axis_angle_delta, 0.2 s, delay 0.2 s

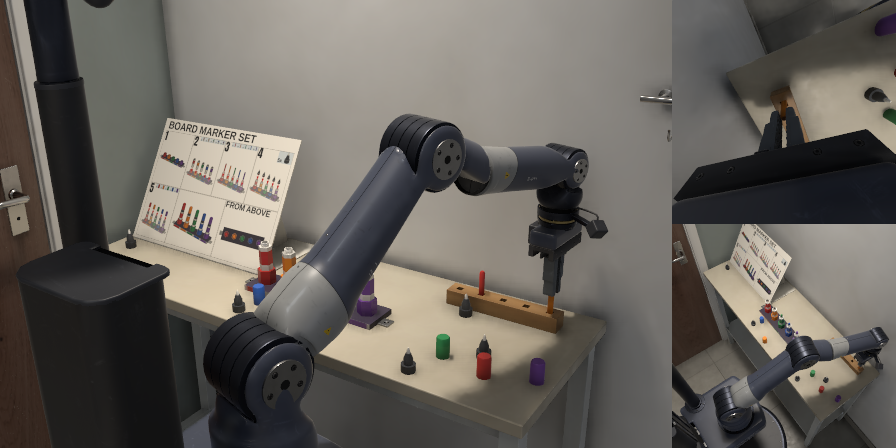R 649 -166 81, -1 0 -100, -100 7 1, 9. Base. Camera -554 -592 693, 75 56 -37, 59 -81 -3

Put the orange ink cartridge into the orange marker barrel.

position: -0.4 1.2 4.8; rotation: -0.09 -0.98 -0.15 0.1; gripper: 0.0
base: 0.0 0.0 0.0
